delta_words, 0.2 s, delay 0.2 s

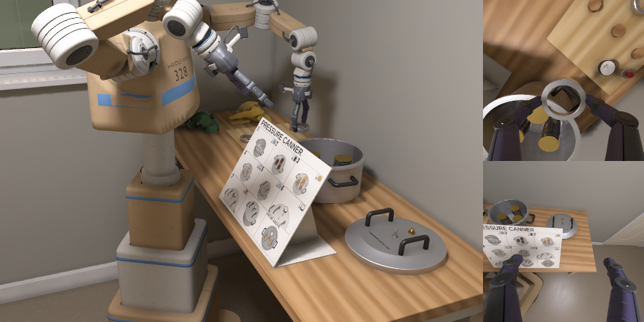R 35 335 1119, 65 74 16, 34 -9 -94, 126, tips 0 -74 146, 0 74 147. L 215 623 1736, 0 100 0, 45 0 89, 64, tips 0 41 146, 0 -40 146. Base. Camera 801, 1 40 91, 100 -1 0

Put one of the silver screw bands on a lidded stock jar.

R near 1 tipaway 0 L right 28 down 5 near 87 ccw 19 close 15t500488498i500518497 B500500500
